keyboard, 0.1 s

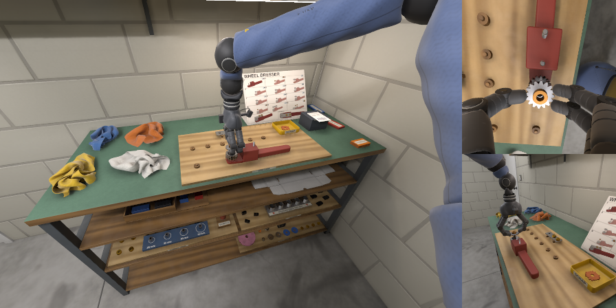R 2 427 614, 0 100 1, 28 1 -96, 41, tips 0 -32 159, 15 32 160, -15 32 160. Camera 511, 0 60 80, 100 0 0

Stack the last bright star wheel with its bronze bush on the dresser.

> f1 x15
